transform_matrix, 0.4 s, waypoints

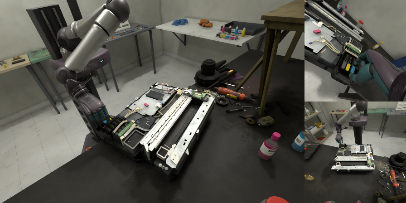R 453 -168 118, 10 3 -99, 99 -4 10, 20, tips 15 23 124, 15 71 126, 6 43 74, -10 40 66, -22 39 59. Base. Camera 954 -384 583, -53 57 -63, 79 61 -11
matrix: 0.037 0.994 0.101 0.453 0.999 -0.040 0.029 -0.168 0.033 0.100 -0.994 0.118; gripper: 0.020; thumb: 0.015 0.023 0.124; index: 0.015 0.071 0.126; middle: 0.006 0.043 0.074; ring: -0.010 0.040 0.066; little: -0.022 0.039 0.059
base: 0.000 0.000 0.000

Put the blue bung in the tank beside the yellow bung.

matrix: 0.052 0.995 0.085 0.453 0.984 -0.065 0.164 -0.169 0.169 0.075 -0.983 0.117; middle: 0.006 0.044 0.074; ring: -0.010 0.040 0.065
